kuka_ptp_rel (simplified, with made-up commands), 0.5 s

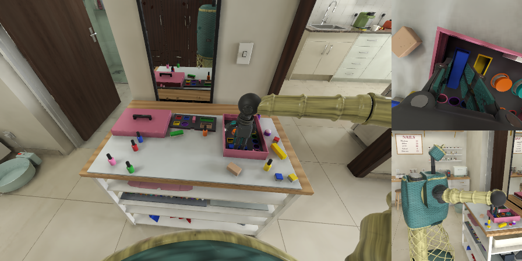R joints 108 61 65 122 93 78 -18, 613 -278 52, -1 0 -100, 97 -23 -1, 30. Torso joints 583. Base. Head -7 43. Camera 133 -11 617, 73 -9 -68, -12 -99 0

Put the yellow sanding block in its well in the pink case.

PTP_REL {A1 4.06, A2 2.72, A3 0.68, A4 0.10, A5 3.27, A6 3.42, A7 4.73}
GRIP(48.4)
